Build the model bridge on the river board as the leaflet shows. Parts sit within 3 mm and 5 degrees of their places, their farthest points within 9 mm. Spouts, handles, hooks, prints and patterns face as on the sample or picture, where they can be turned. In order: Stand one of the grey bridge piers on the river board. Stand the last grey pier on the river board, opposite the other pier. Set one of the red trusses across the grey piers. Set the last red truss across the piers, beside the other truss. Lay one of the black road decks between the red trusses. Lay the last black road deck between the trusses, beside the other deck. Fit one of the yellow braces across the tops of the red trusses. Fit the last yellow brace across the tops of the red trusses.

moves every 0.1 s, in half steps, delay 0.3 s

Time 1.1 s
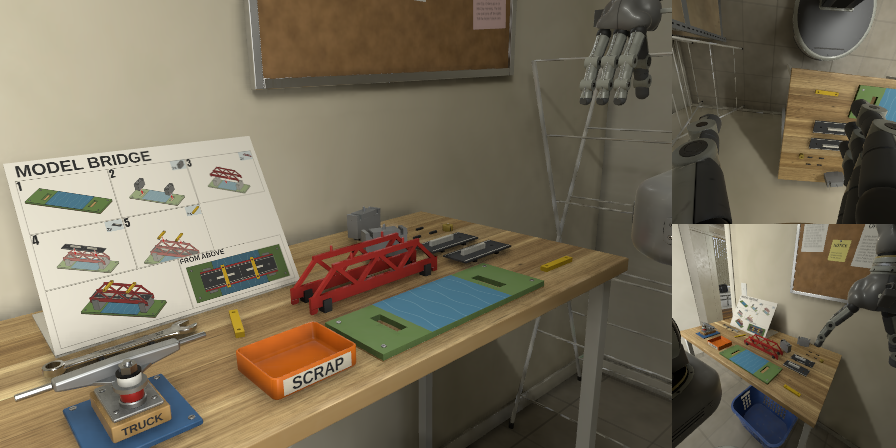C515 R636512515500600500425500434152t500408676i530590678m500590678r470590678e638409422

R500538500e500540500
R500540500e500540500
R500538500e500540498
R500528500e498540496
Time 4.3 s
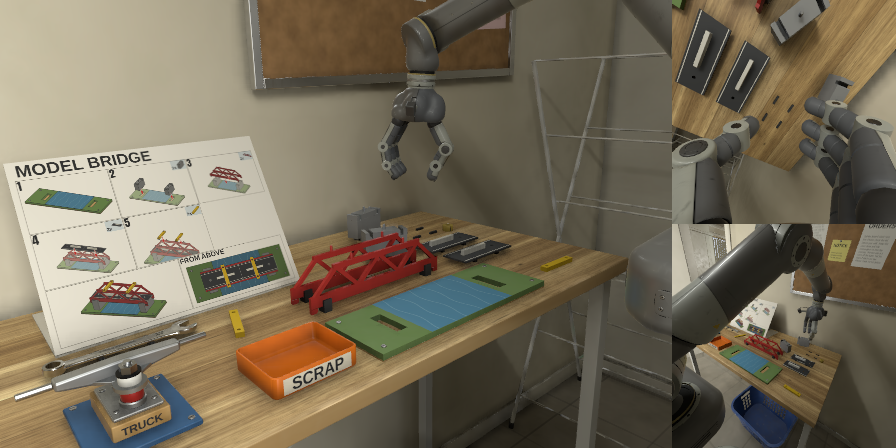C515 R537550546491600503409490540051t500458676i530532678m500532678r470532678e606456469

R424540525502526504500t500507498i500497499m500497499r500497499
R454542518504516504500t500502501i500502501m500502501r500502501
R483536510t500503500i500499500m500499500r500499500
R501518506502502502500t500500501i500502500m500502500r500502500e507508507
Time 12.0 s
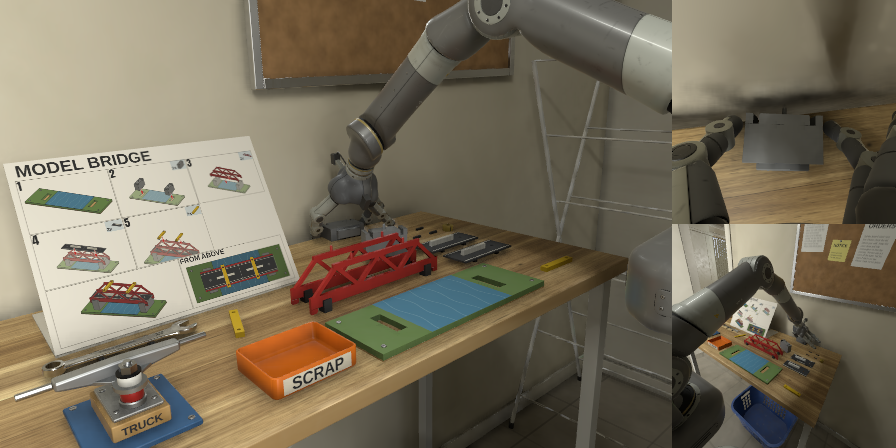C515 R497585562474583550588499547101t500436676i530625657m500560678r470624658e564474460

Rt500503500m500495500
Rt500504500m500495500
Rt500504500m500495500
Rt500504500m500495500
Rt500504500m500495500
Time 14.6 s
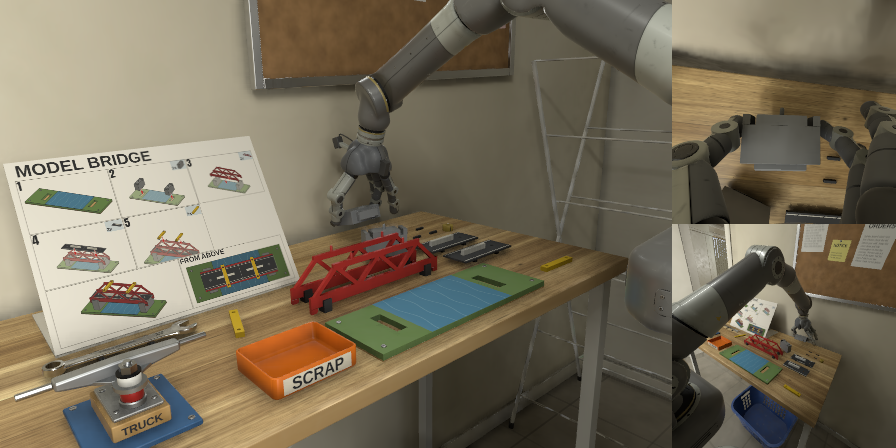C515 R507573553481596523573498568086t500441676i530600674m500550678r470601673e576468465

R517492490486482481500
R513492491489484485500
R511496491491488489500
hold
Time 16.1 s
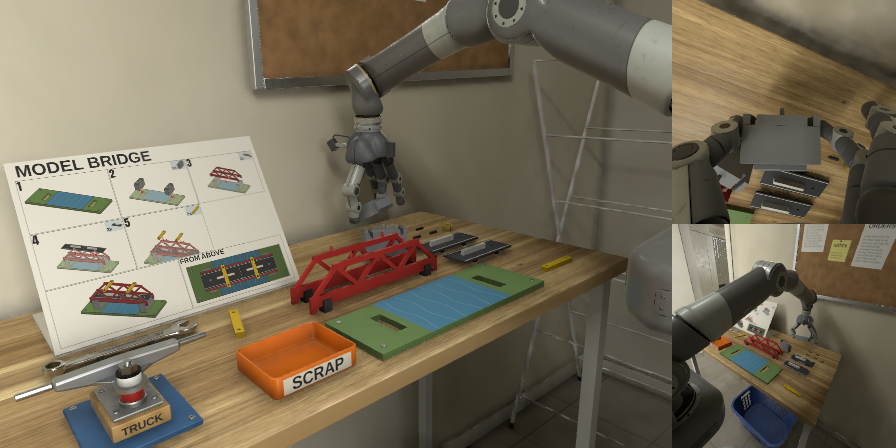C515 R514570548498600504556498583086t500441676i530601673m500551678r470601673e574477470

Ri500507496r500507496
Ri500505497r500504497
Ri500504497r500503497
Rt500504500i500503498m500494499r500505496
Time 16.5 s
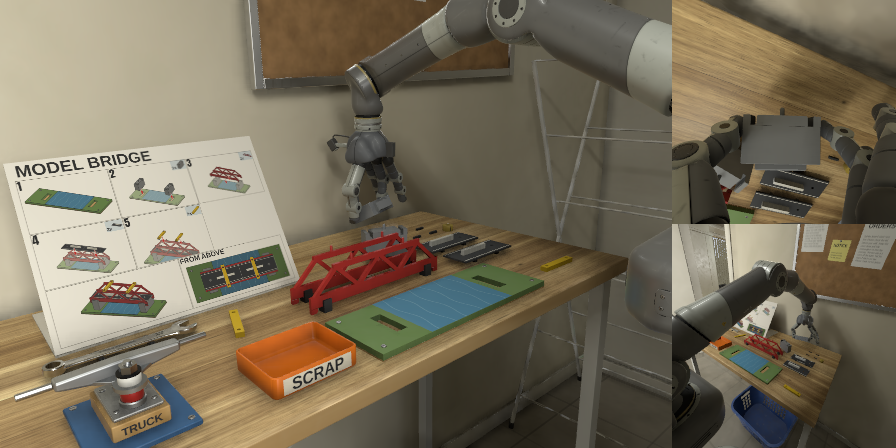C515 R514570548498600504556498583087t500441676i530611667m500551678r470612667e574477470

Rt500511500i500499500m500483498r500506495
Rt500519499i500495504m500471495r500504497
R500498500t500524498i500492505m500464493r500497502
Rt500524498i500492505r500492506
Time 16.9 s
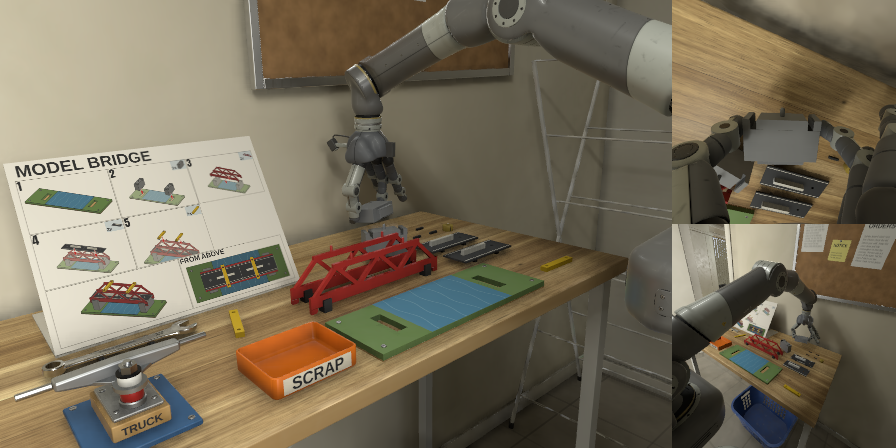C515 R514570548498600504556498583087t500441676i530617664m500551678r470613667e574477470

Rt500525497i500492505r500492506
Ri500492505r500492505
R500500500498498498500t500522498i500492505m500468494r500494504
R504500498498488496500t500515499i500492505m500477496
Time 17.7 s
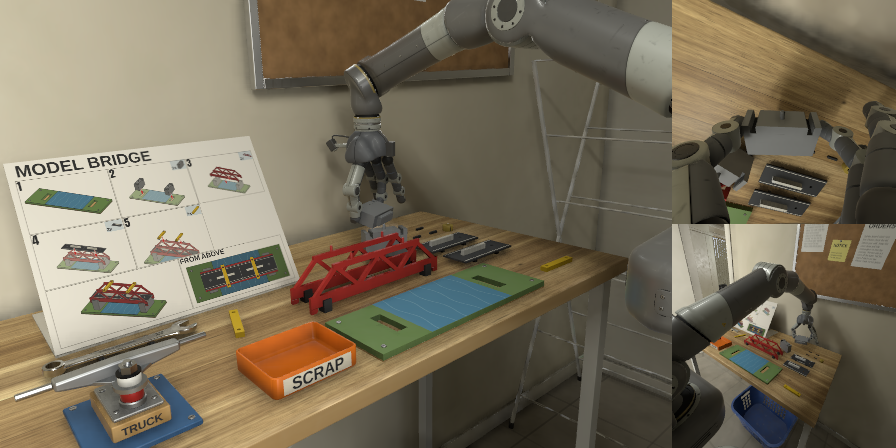C515 R514571548499600503552498585084t500443676i530601674m500549678r470607671e573478470

R509500493497464486500t500504500i500503498m500493499r500499500
R509502493497464486500i500507496m500494499r500503497
R509500493497464486500t500503500i500511494m500494500r500507496
R509500493499462488500i500511494m500495500r500508495
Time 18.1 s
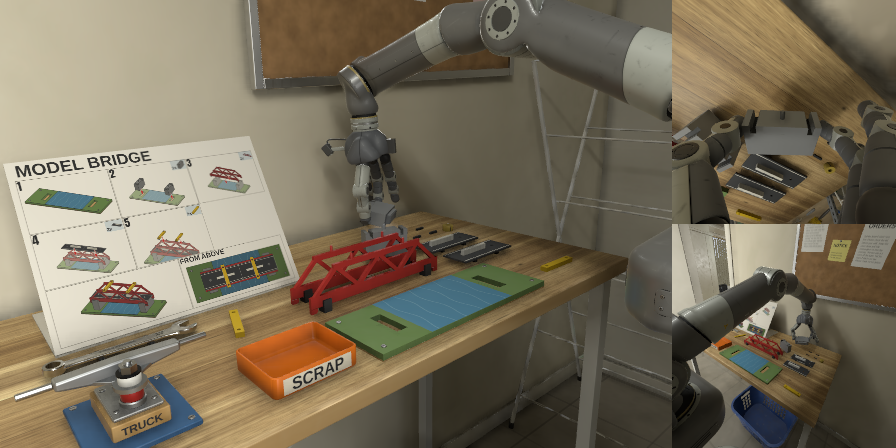C515 R516570547507600500528498596085t500442676i530597676m500550678r470602673e571482471

R509500493501462488500i500510494r500508495e497492494
R511498491501464486500t500502500i500508495m500495500r500507495
R511498491501466486500i500506496r500507496
R509500491503464488500i500505496r500506496
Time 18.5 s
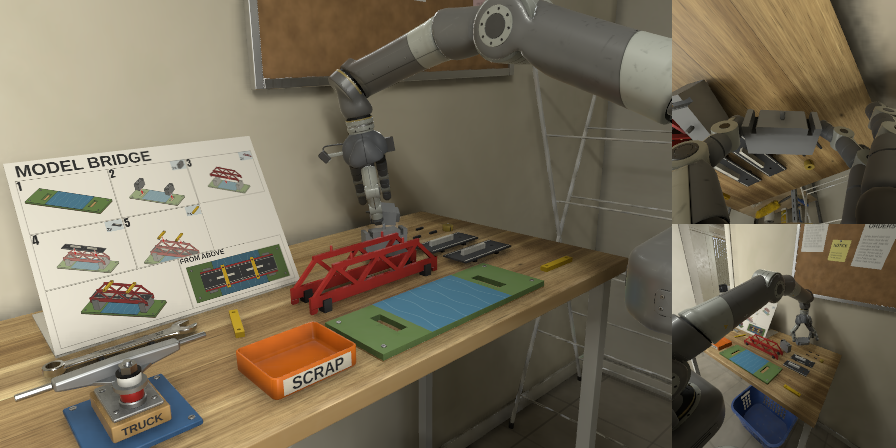C515 R518571545517599502500498600086t500442676i530606670m500551678r470607670e569483469

R509500491505462487500i500504497m500496500
R509498491505464487500r500502498
R509500491505466487500i500503498
R509500493505468489500
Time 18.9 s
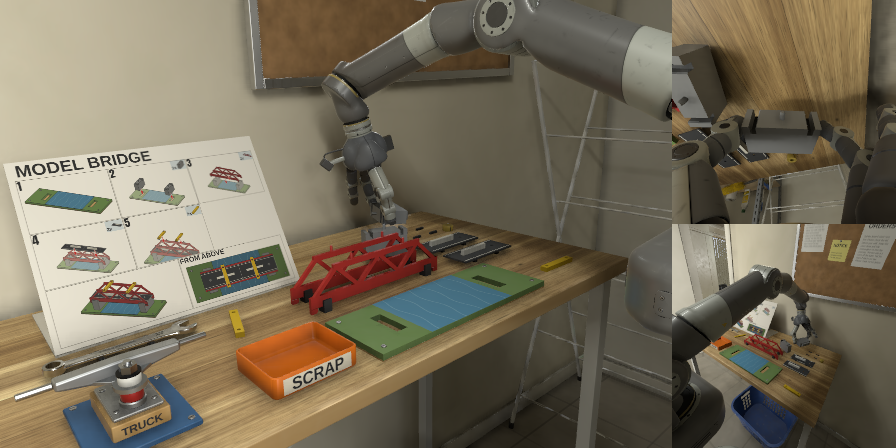C515 R521571544525596509472498596087t500441676i530614665m500551678r470616665e568479467

R507500493505474491500
R504500496502486496500r500501499
hold
Rr500501499
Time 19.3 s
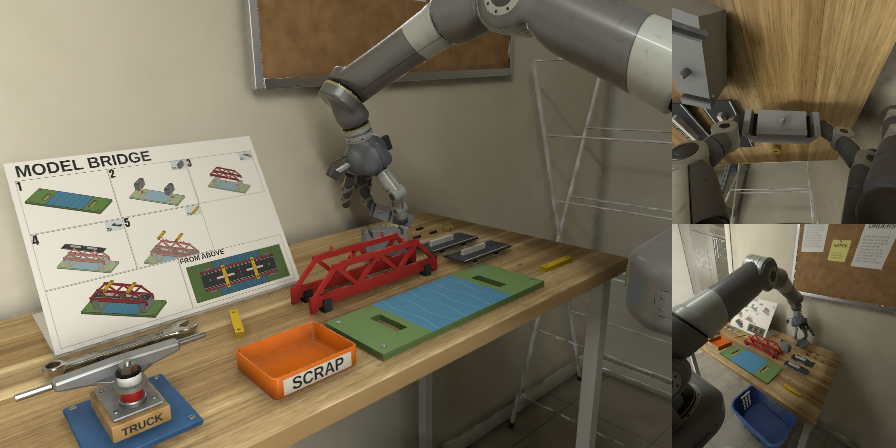C515 R523571542529593520447498585087t500441676i530618662m500551678r470617663e568473462

hold
hold
hold
hold
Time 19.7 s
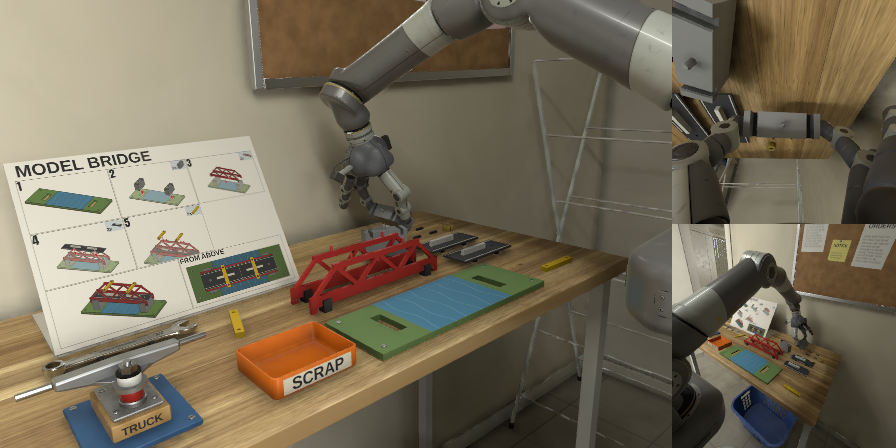C515 R523571542530593523442499581087t500441676i530619662m500551678r470618662e568471461

hold
hold
hold
hold
hold
R500498500
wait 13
Rt500505500m500491499r500500501
Rt500509500i500493505m500487499r500495504
Ri500492506m500487499r500492506
Ri500492506
Ri500492505r500497502
Ri500492505r500501499
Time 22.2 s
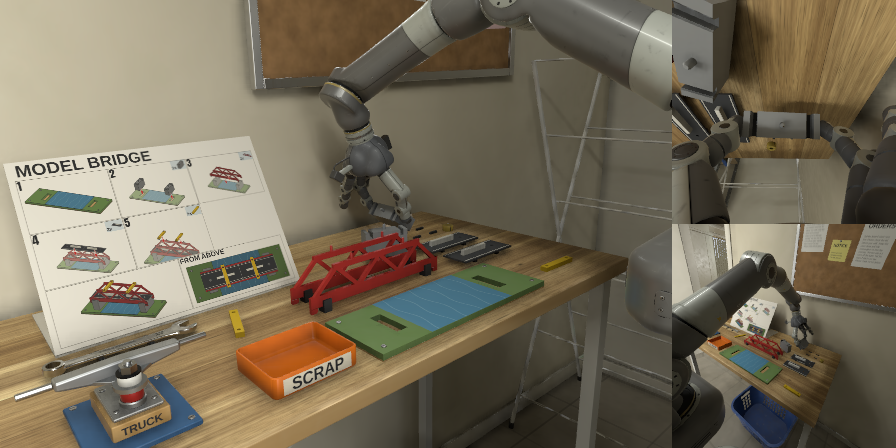C515 R523571542530593522442499581086t500441676i530618663m500550678r470619662e568471461

R502496498t500511500i500492505m500484498r500503498
R503482494t500518499i500494503m500473496r500505497
R509468487498500504500t500525498i500495502m500464493r500505497
R521462464493500513500i500496502m500464492r500503498
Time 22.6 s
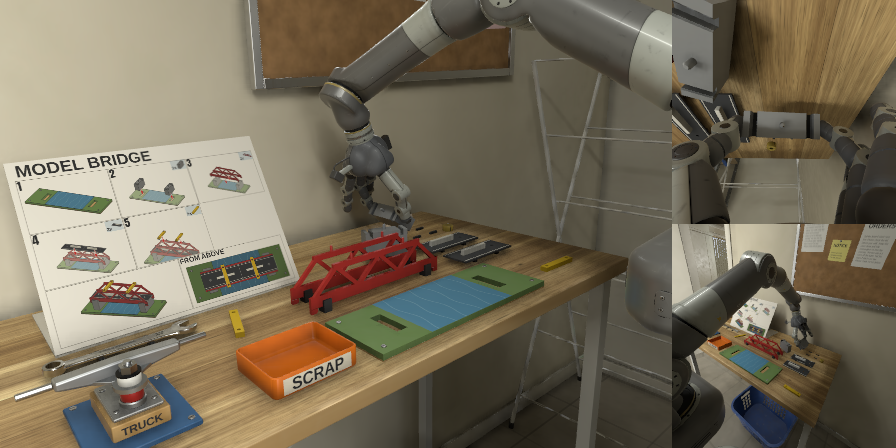C515 R523571542530593522442499581085t500442676i530607670m500550678r470606672e568471461

R537464440486498519500i500495502
R547472425482498524500i500495502
R550484417480500526500i500496502
R550494413478500526500
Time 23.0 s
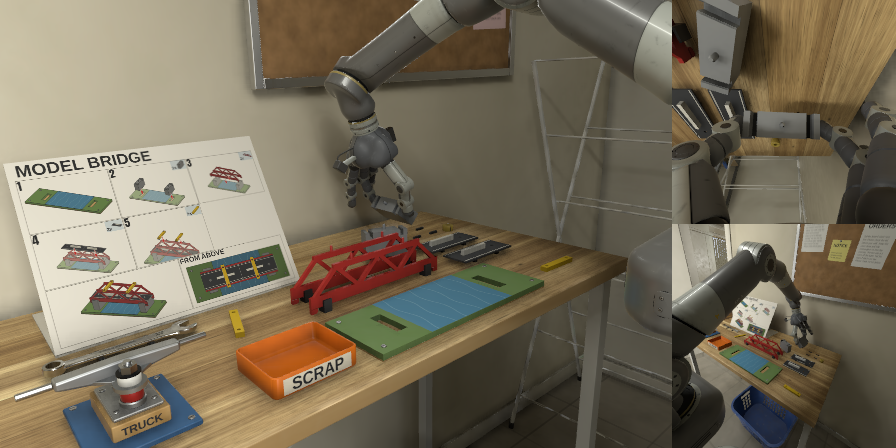C515 R526565538526594520442498581084t500442676i530600674m500549678r470609670e573464459

R552496413476498526500
R552496413477498528500e588452474
R552496413479500528500e586458470
R554498413477500528500
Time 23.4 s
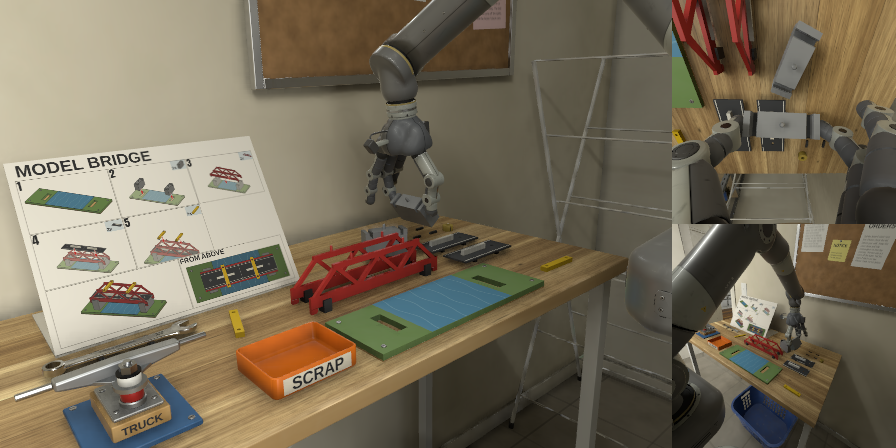C515 R536561520507599508441498581084t500443676i530596676m500549678r470607671e592446452

R552498413476498526500
R552498415476498526500
R552500415477498528500
R550506417477498528500
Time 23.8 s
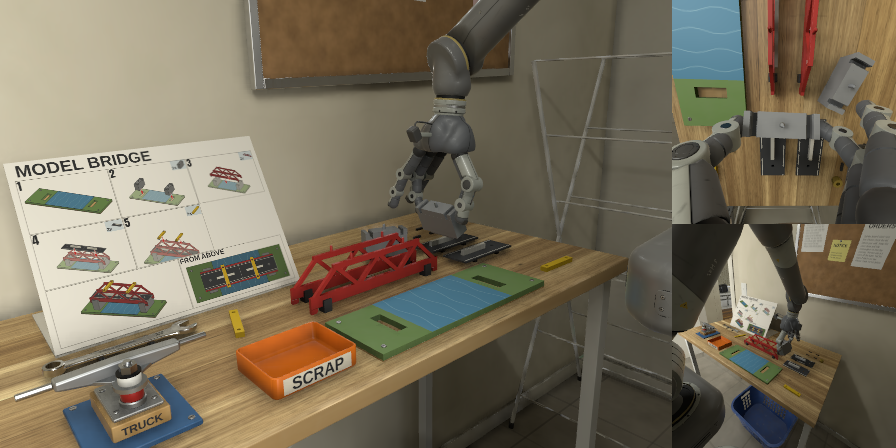C515 R547561501486599492440498580084t500443676i530595676m500549678r470607671e610437445

R545516423478500524500
R531528443484500518500
R519534466489498511500
R509532485
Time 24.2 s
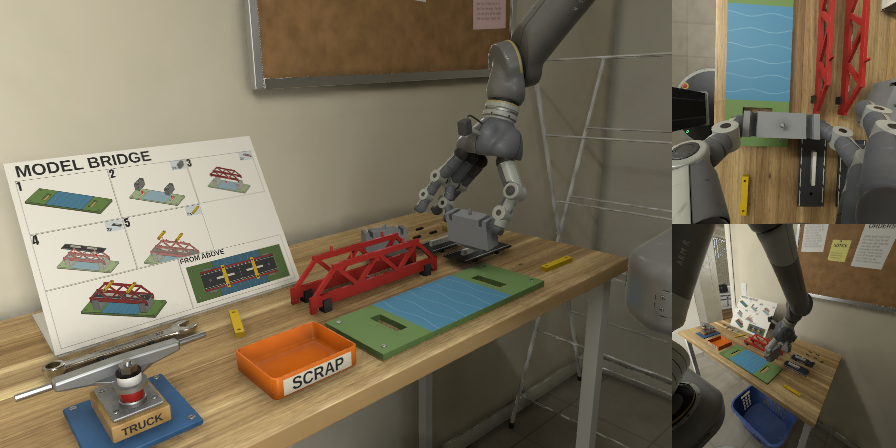C515 R558561482467592477439498579084t500443676i530595676m500549678r470607671e622432437

R502526498
R500514500
hold
hold
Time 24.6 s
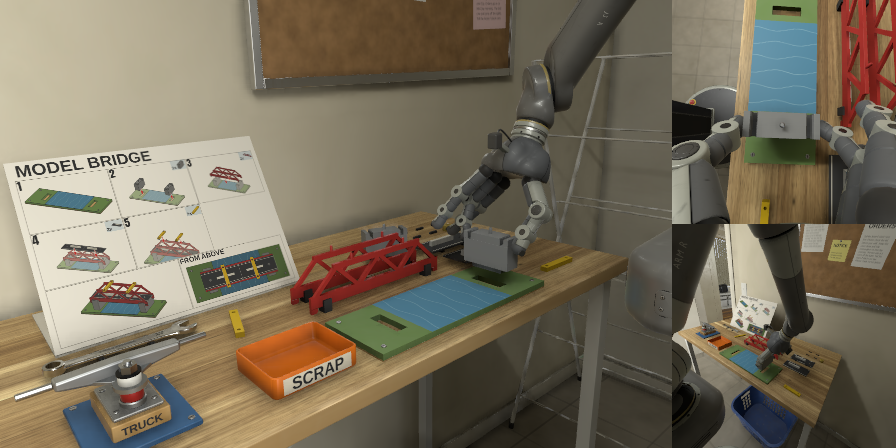C515 R563568473459586469439499579084t500443676i530595676m500549678r470607671e627433440

hold
R498506500
R498512500498500502500
R500514502
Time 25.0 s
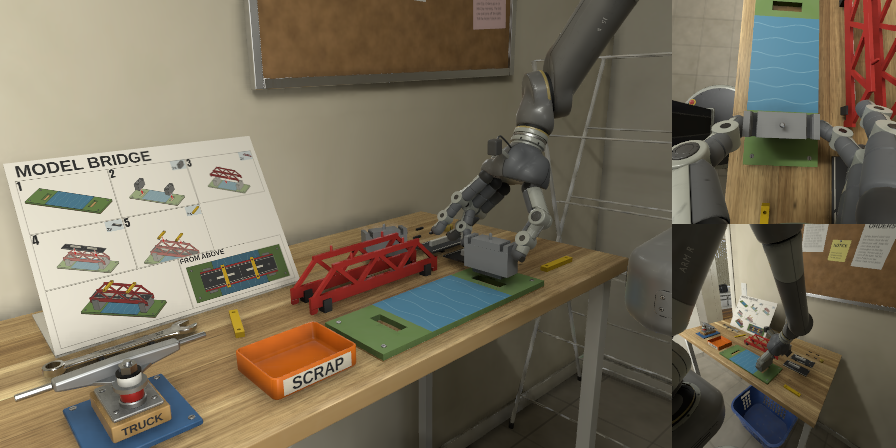C515 R563569473460586469439500579084t500443676i530595676m500549678r470607671e627434442

R502514502500502502500
R500514500
R500514498
R498514498
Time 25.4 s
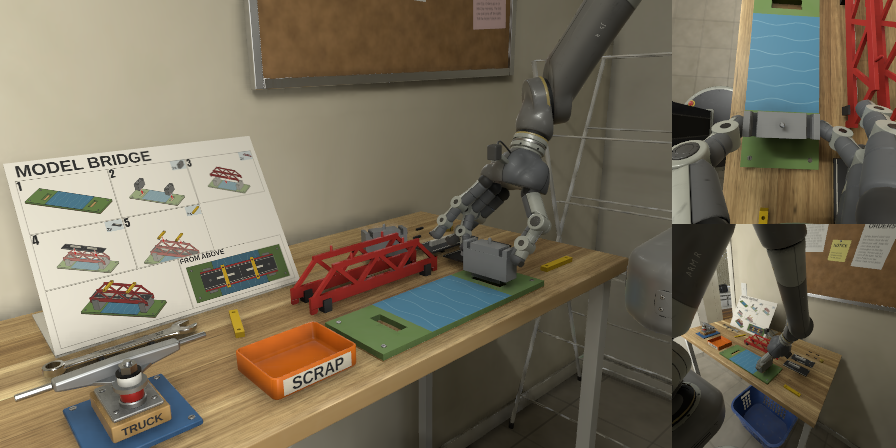C515 R563572473459585468439500579084t500443676i530595676m500549678r470607671e627436445

R498516498
R498518498
R498518496
R496518496
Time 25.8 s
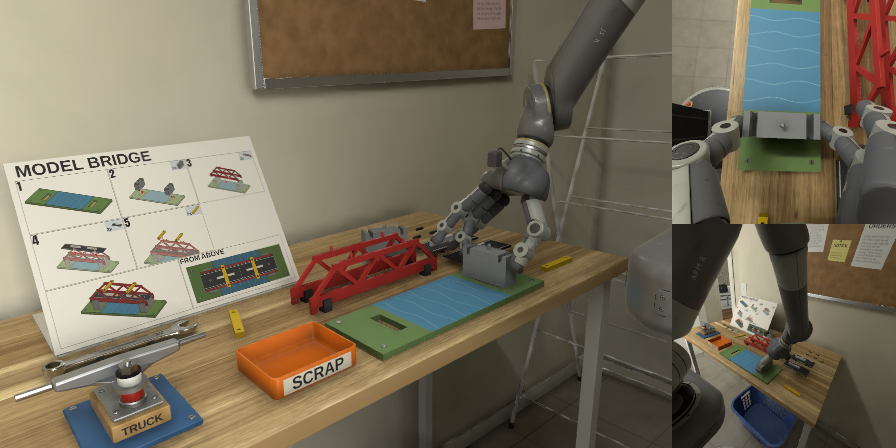C515 R563575473458585469439499579083t500443676i530595676m500549678r470607671e628437447

hold
hold
R498508498t500518499i500499500m500473496r500501500
R500502500t500506500i500499500m500491500
R500502500t500499500i500501500m500501500
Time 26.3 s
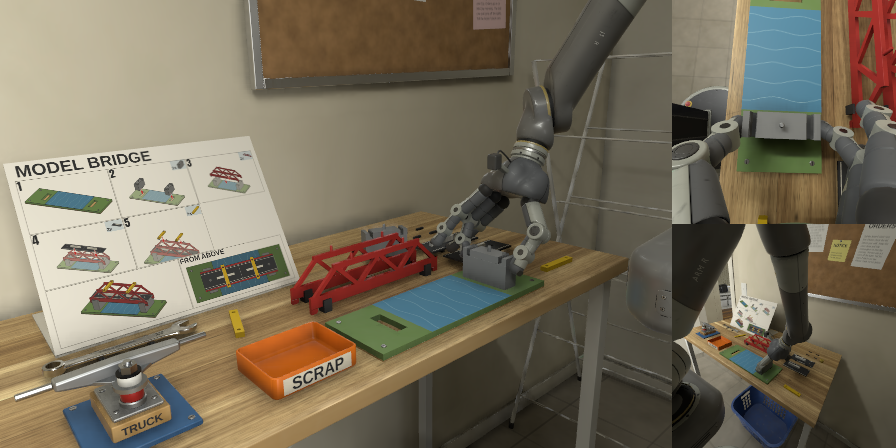C515 R563576473458585469439499579083t500442676i530595676m500549677r470607671e628438448

R500498498t500498500i500501500m500502500r500500501
R500484498t500497500m500503500r500498502
R500468500t500496500m500503500r500499501
R498446502t500490500i500514492m500514500r500508494
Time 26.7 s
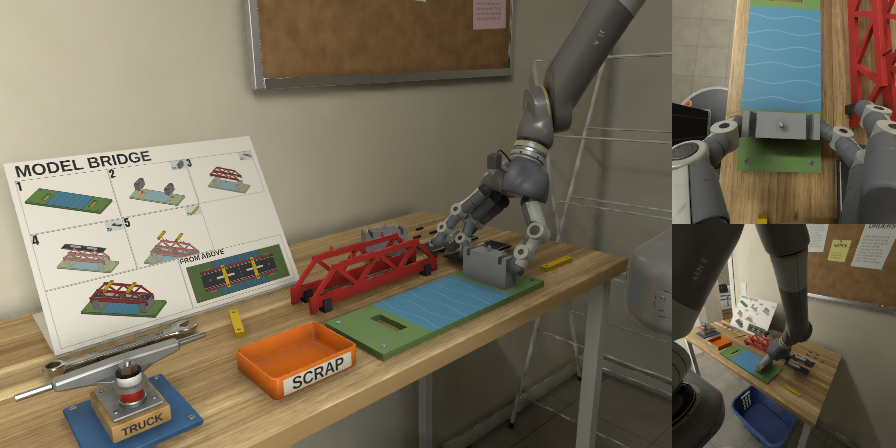C515 R563575473458585469439499579086t500441676i530595676m500550677r470607671e628437447

R496432502502500498500i500517491m500512500r500513490
R491442507505504491500t500496500i500517490m500509501r500509493
R483460514509508485500t500501500i500515489m500502500r500507495
R476474520512510481500i500510492r500513489
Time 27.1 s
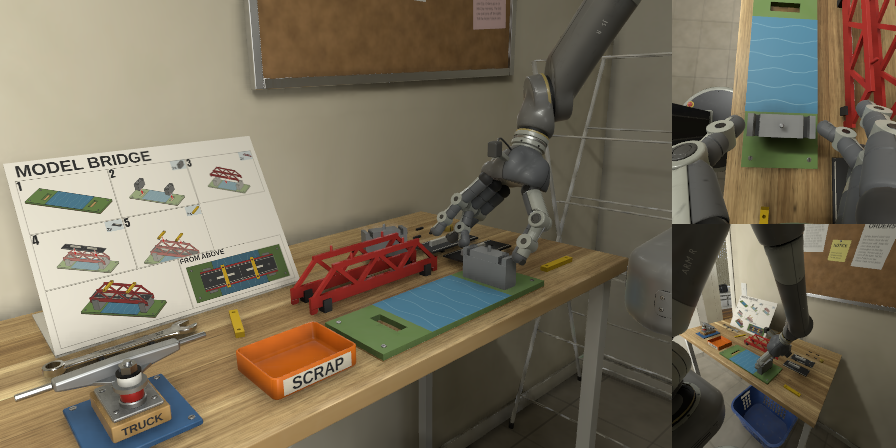C515 R563568473458585469439499580095t500437676i530597675m500555677r470608670e627434441

R476482522514510479500i500510492r500512490
R479488516510508483500i500506495r500509493
R485492511507506489500i500504497r500505496
R493496507506502495500
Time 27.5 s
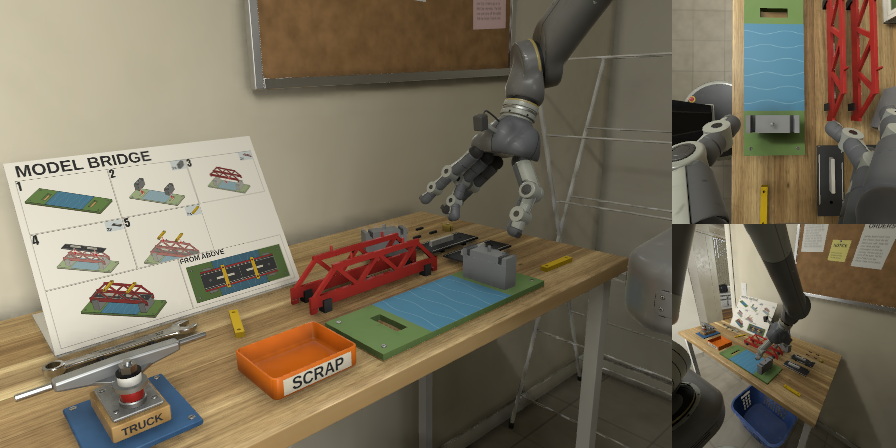C515 R559559476466591477444499583108t500433676i530618662m500564678r470616665e622429430

R500498502
R502500498500500500500
R500500500
Rr500502498
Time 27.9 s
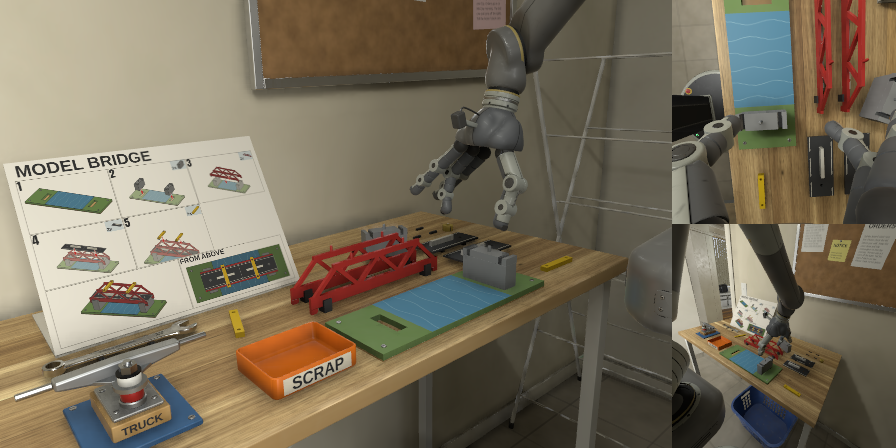C515 R556557479473595484447499585106t500434676i530624657m500563678r470625657e619428427

hold
Rt500496501i500495504m500504501r500497502
Rt500491503i500485512m500513502r500487510
Rt500482502i500474517m500517502r500477515
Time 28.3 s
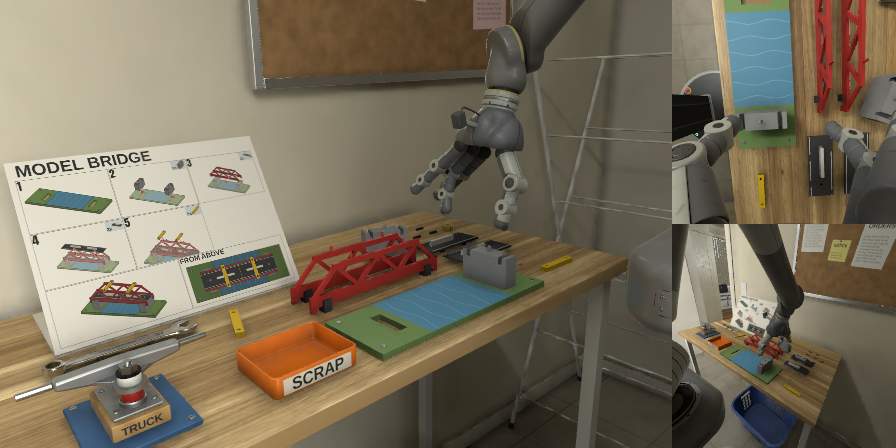C515 R556557479473595484448499585106t500434676i530625657m500563678r470623658e619428427

Rt500478500i500471517m500517501r500480512
Rt500485499m500510500r500488506
Rt500491498i500489505m500510498r500498500
Rt500495498
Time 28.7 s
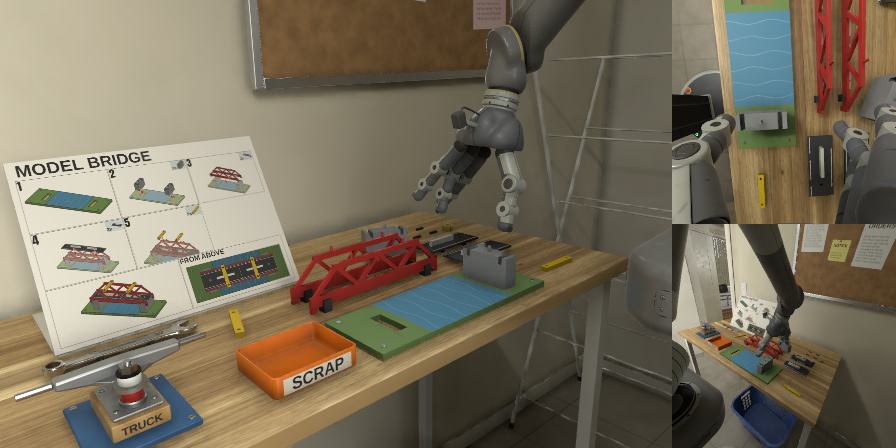C515 R556557479473595484447499585133t500422678i530607670m500578680r470603673e619428427

Rr500504498
R500498500t500502499i500495500m500496500r500496498
R496492502t500511499i500487500m500488500r500488498
R493486507500502498500i500488500m500488500
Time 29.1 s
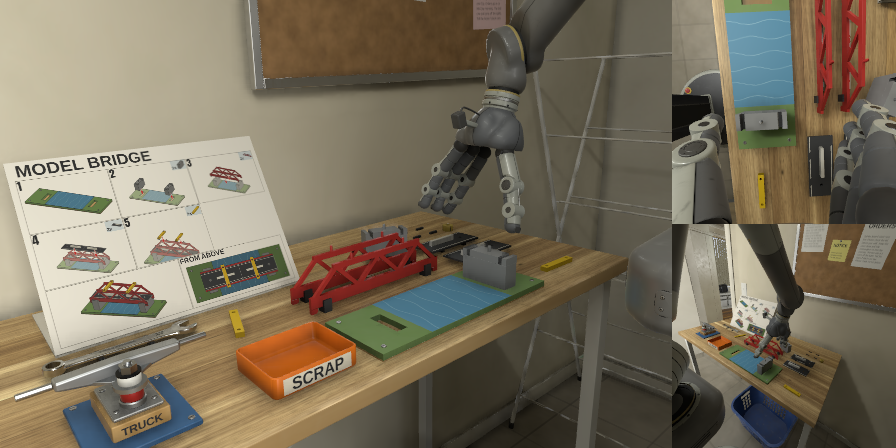C515 R556557479473595484447499585152t500409677i530591678m500589678r470591680e619428427

R489484511502502496500t500510500i500489500m500489500
R485486515502502496500t500508500i500489500m500489500r500491499
R478488524499504494500t500507500i500488500m500489500r500489500
R469490531501506492500t500506500i500489500m500489500r500489500
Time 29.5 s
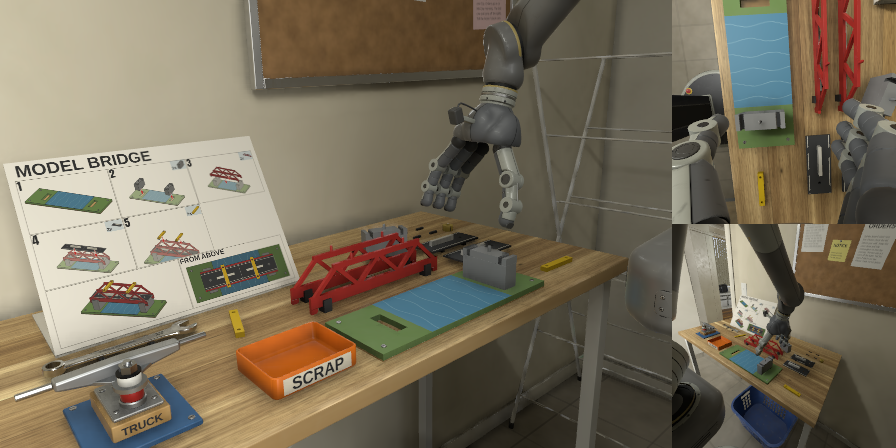C515 R555555480474595485448500586136t500419676i530579678m500578678r470578679e618428427

R463494536501508490500t500507500i500489500m500489500r500489500
R461498536501508490500t500507500i500488500m500489500r500489500
R462502540501508490500t500508500i500488500m500489500r500489500
R462502542501508490500t500509500i500488500m500489500r500489500
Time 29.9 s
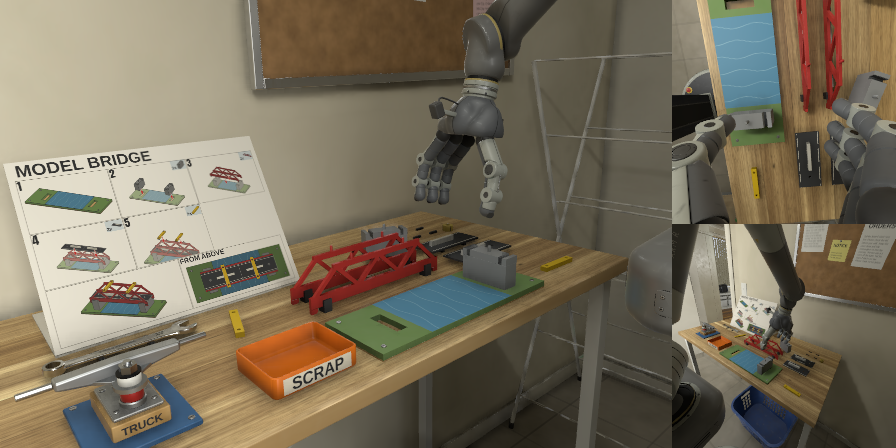C515 R550552486479597486451502587116t500426676i530566678m500565678r470567678e616429430

R460504540501508490500t500509500i500488500m500489500r500488500
R460504540501508490500t500510500i500488500m500488500r500488500
R460506540501508490500t500510499i500488500m500488500r500488500e468530543
R460506540501508490500t500511500i500488500m500488500r500488500
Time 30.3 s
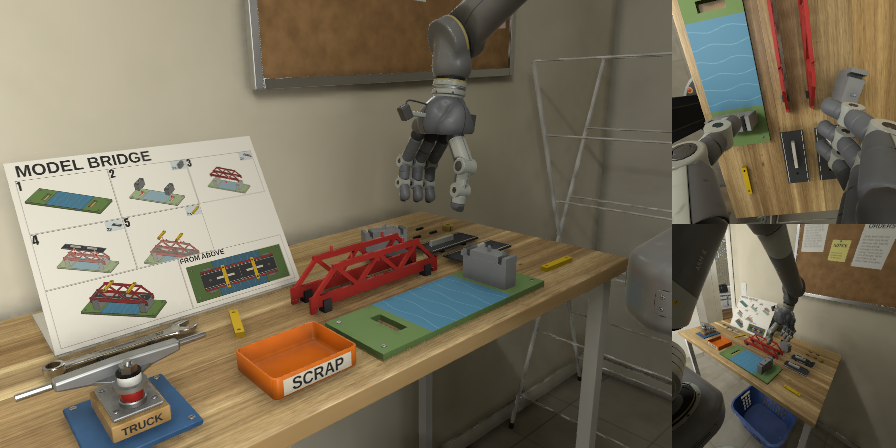C515 R541552495486598487457506590094t500435677i530552678m500552678r470554678e610434440

R460506540501508490500t500510500i500489500m500488500r500488500
R460508540501508490500t500511500i500495500m500494500r500489500
R461512538501508490500t500511500i500495500m500495500r500494500
R465514535501508492500t500512500r500496500
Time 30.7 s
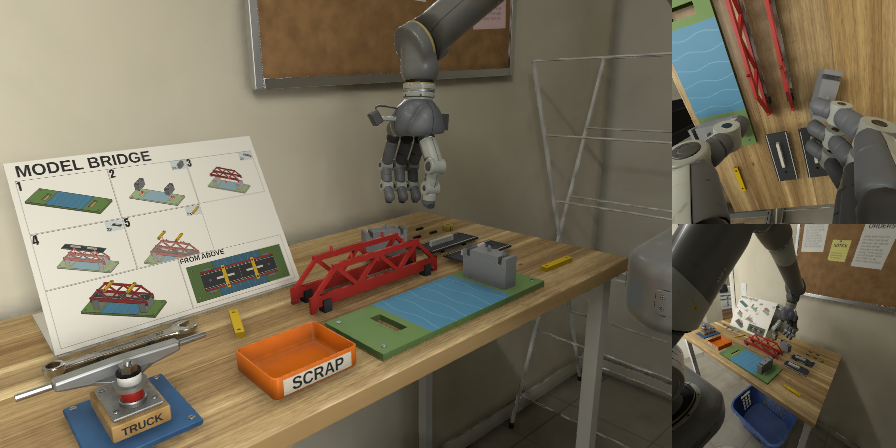C515 R532553503493599488464509593070t500446676i530538678m500539679r470540678e602441449

R469516531501506492500t500512500i500498500
R472518527499506494500t500502499i500498499m500498499r500498499
R480520520500504496500t500508498i500495499m500495499r500495499
R487520513502502496500t500502500i500499500m500499500r500500499
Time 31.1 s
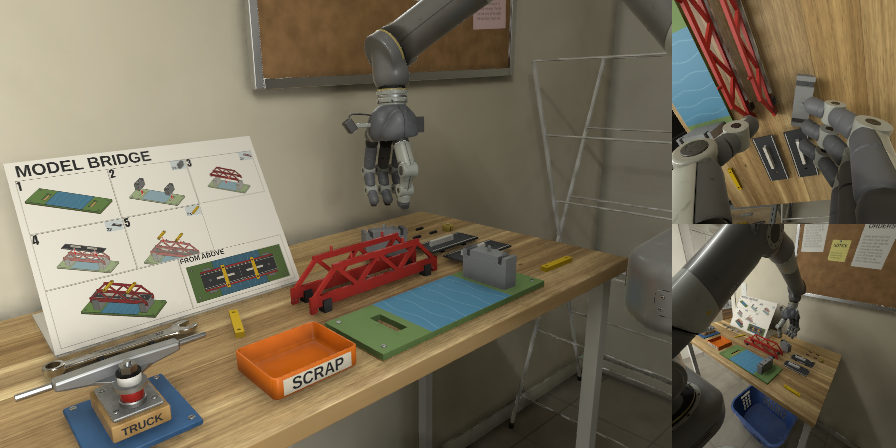C515 R524556512500599488470511595052t500458676i530532678m500532678r470532678e593449457

R495518507t500508499i500498500m500497500r500498500
R496518502t500502500i500503500m500502500r500502500
Rt500502500i500502500m500502500
R500502500
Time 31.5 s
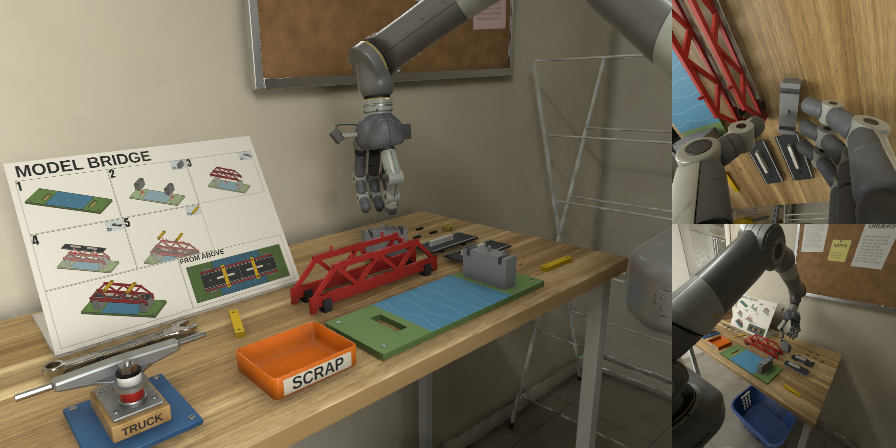C515 R520561515504599488473513596043t500464675i530529678m500530678r470529677e586457461

hold
hold
R500516500
R500532500498502500500
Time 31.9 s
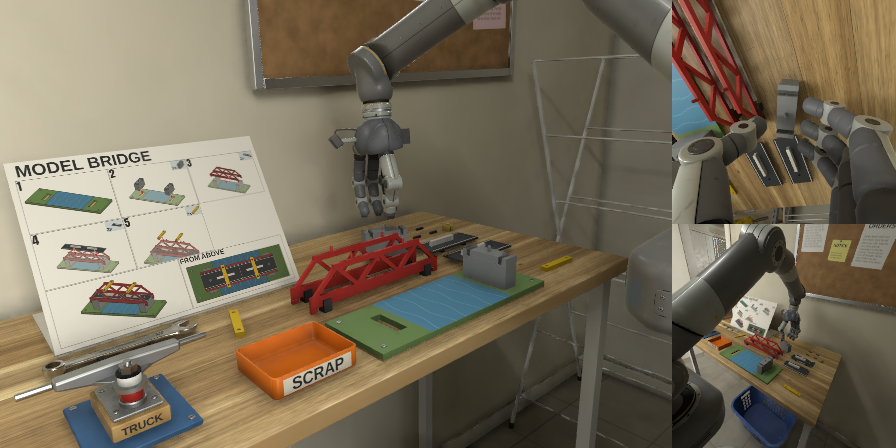C515 R520562516504599488473512596042t500466675i530531678m500531678r470531678e585458462

R500544500
R500548500
R500542498
R500532500
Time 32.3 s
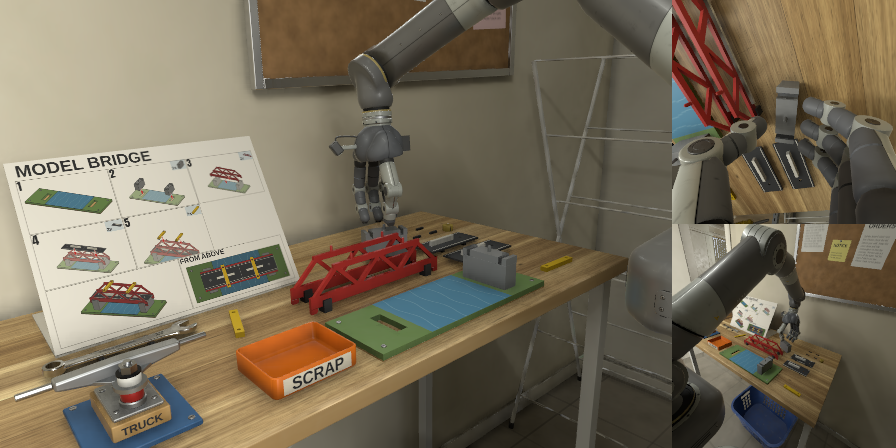C515 R520567516504599487474513596042t500466675i530531678m500531678r470531678e585459463

R500522500
R500516500
R500508500
hold
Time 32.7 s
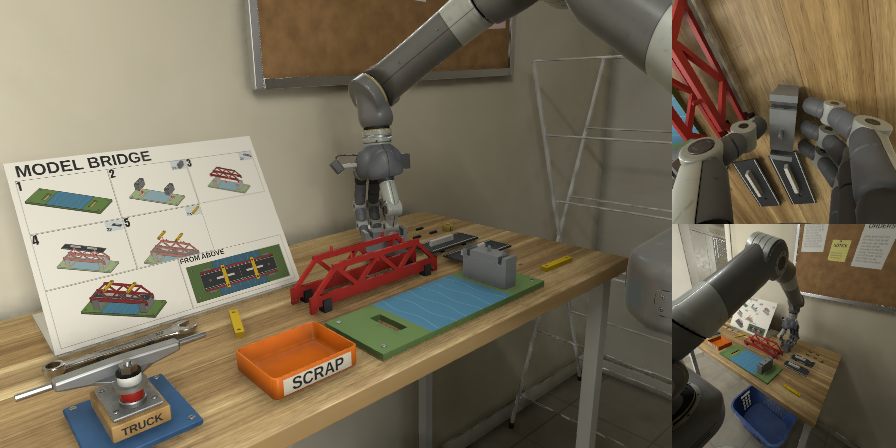C515 R520576516504599487474513596042t500466675i530531678m500531678r470531678e583463465

R500500500
hold
Rt500503500i500497500m500496500r500497500
Rt500504500i500496500m500495500r500496500
hold
Rt500504500i500496500m500495500r500496500
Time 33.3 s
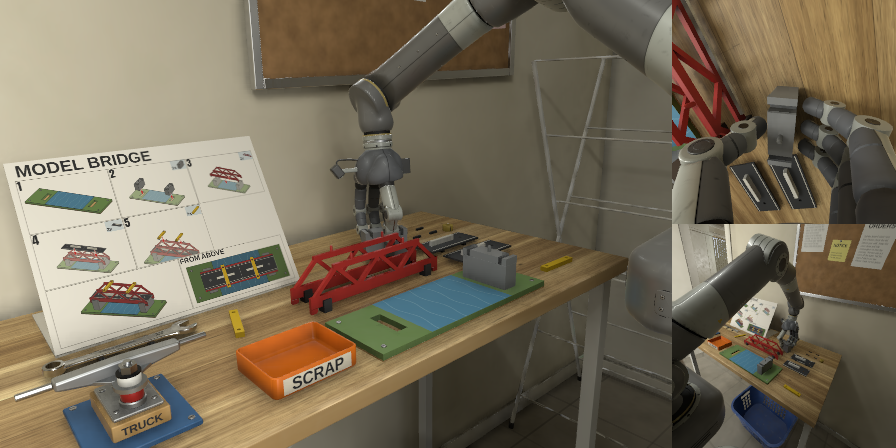C515 R520577516503599487474513596042t500466675i530531678m500531678r470531678e583463466

Rt500504500i500496500m500495500r500496500
Rt500504500i500496500m500495500
Rt500504500i500496500m500495500r500496500
Rt500499500i500496500m500501500r500496500
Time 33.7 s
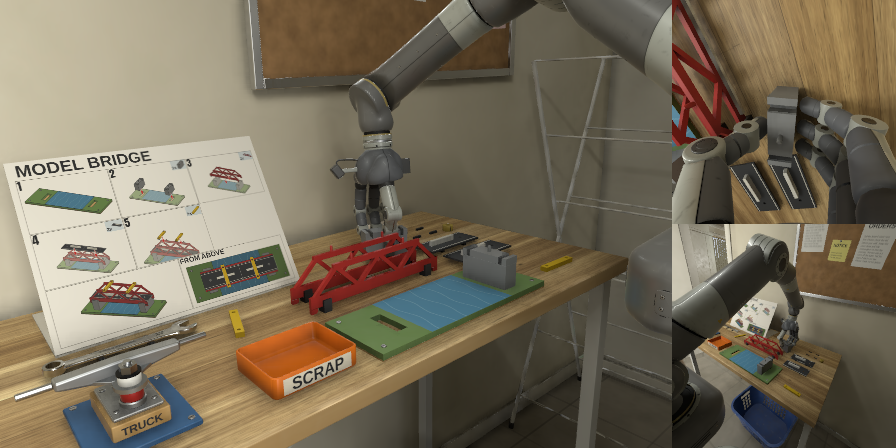C515 R520577516503599487474513596032t500471675i530527678m500526678r470527678e583463466

Ri500496500
Rt500504499i500499500m500497499r500499500
Rt500514496i500496499m500492498r500497499
Rt500522493i500493498m500488497r500493498
Rt500521492i500491497m500489497r500491497
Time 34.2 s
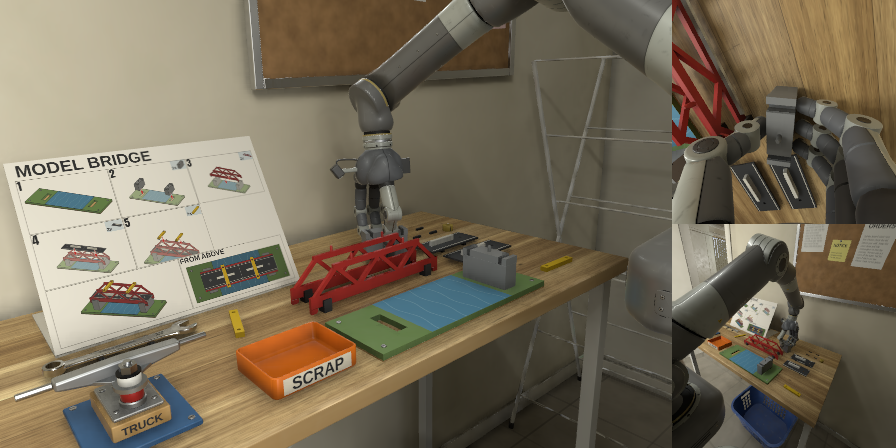C515 R520577516503599487474513596031t500470676i530522678m500524678r470522678e583463466

Rt500520492i500489496m500487496r500489496
Rt500519493
hold
hold
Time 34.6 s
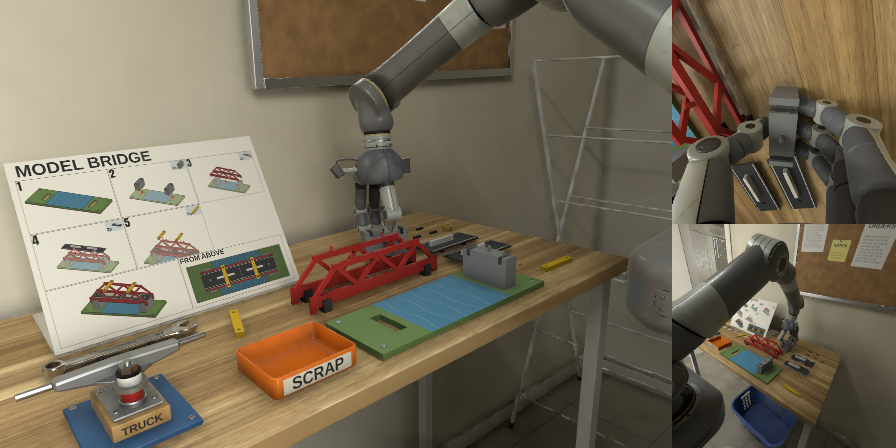C515 R520577516503599487474513596025t500475675i530523678m500523678r470523678e583463466

R500482500
R500458498
R499430494500502500500e516470482
R499410486500506500500e520462474
R499408472500512500500
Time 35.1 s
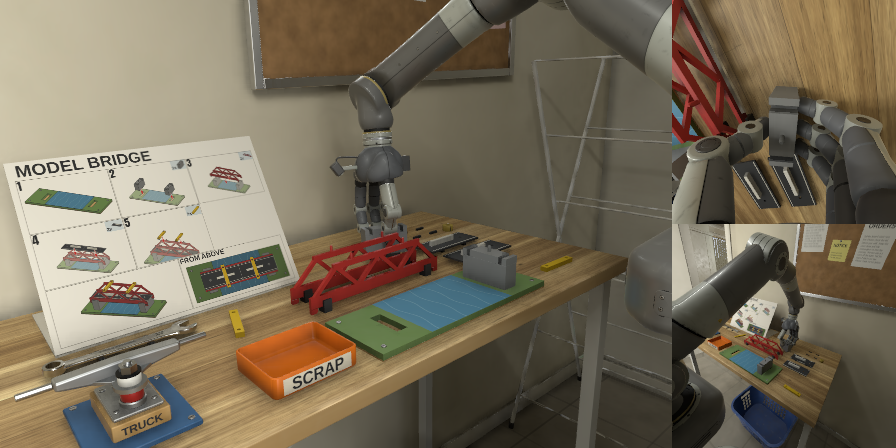C515 R520575516503599487474513596025t500475675i530523678m500523678r470523678e583463465

R498418454500520500500
R496444434502528500500
R494472420502532500500
R496490414500534500500
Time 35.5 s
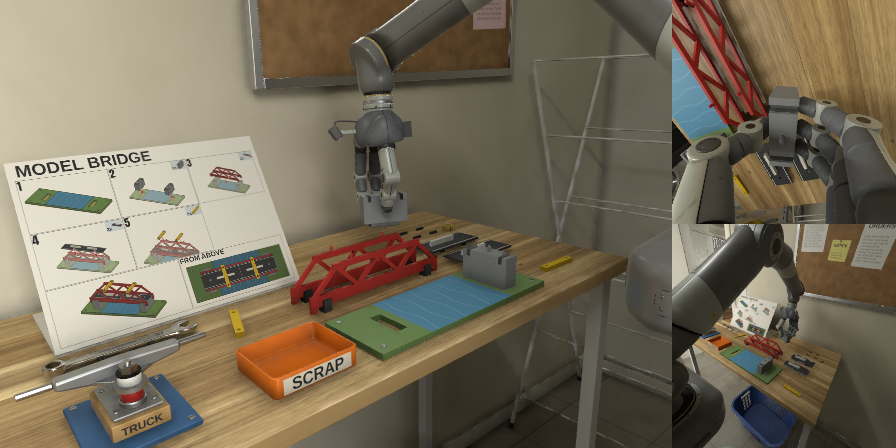C515 R519556511502599488481512597025t500475675i530523678m500523678r470523678e587454459

R496496414500536500500
R494500414502536498500
R494500412502536498500
R494500412500536500500
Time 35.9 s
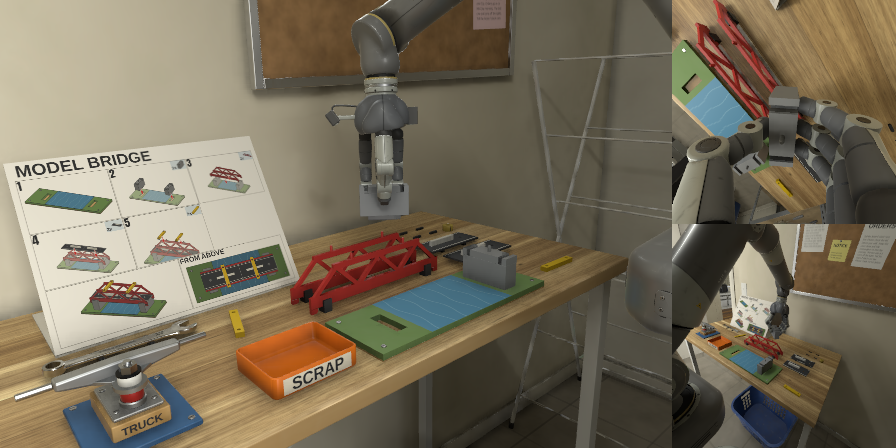C515 R518550493499599489506511599025t500475675i530523678m500523678r470523678e590443447

R496498414500538500500
R494498414502538500500
R494498412502536500500
R494500412500536498500
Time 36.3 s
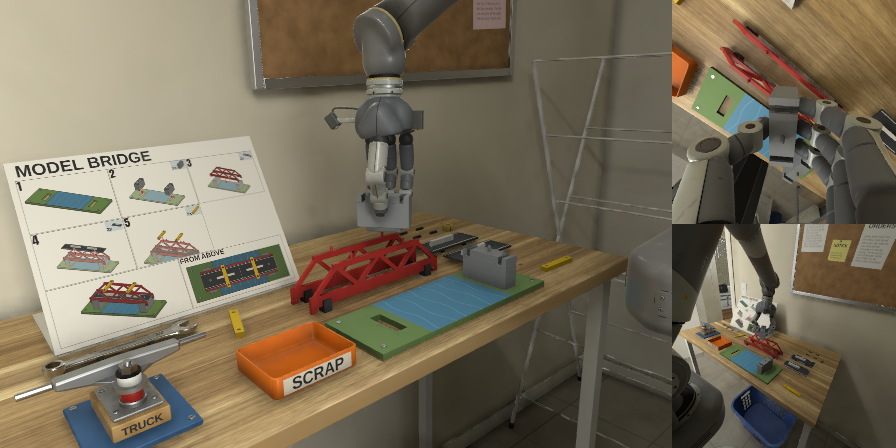C515 R517551474496600491533510594025t500475675i530523678m500523678r470523678e593436434

R494500414500536498500
R494506416502536500500
R494516416502534500500
R495540428500530498500
